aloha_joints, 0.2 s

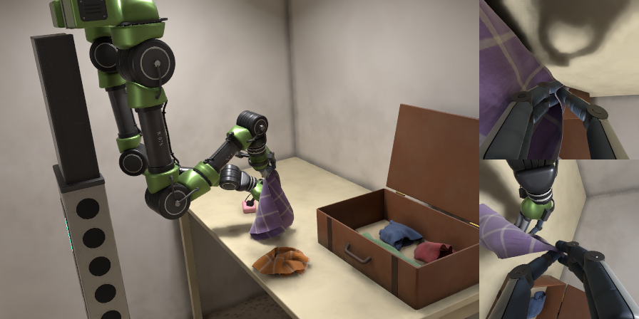R joints -10 -5 126 8 -110 -30, 494 -67 272, 58 56 -59, 43 41 81, 0, tips 0 -5 146, 12 3 147, -12 4 148. L joints -26 -3 82 -40 -26 -71, 555 -30 74, 45 -62 -64, 81 58 0, 0, tips 0 5 146, 12 -5 147, -12 -5 148. Torso joints 731. Base. Camera -218 -1438 815, 38 87 -31, 90 -43 -9
[-0.450, -0.044, 1.433, -0.706, -0.455, -1.244, 0.00, 0.000, 0.005, 0.146, 0.012, -0.005, 0.147, -0.012, -0.005, 0.148, -0.182, -0.084, 2.199, 0.144, -1.912, -0.520, 0.00, 0.000, -0.005, 0.146, 0.012, 0.003, 0.147, -0.012, 0.004, 0.148, 0.731, 0.000, 0.000, 0.000]

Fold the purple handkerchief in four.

[-0.450, -0.044, 1.433, -0.706, -0.455, -1.243, 0.00, 0.000, -0.015, 0.135, 0.012, 0.010, 0.140, -0.012, 0.012, 0.139, -0.182, -0.084, 2.200, 0.144, -1.912, -0.521, 0.00, 0.000, 0.014, 0.135, 0.012, -0.012, 0.140, -0.012, -0.012, 0.140, 0.731, 0.000, 0.000, 0.000]
